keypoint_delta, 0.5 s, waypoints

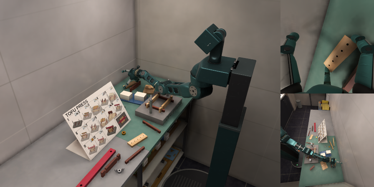R -111 959 1770, -46 74 48, 52 67 -53, 148, tips 0 -89 150, 68 39 152, -70 41 152. Base. Camera 1001, 0 53 85, 100 1 0

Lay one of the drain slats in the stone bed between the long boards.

R500372500506510493493492508t500500500i483490503m517490504
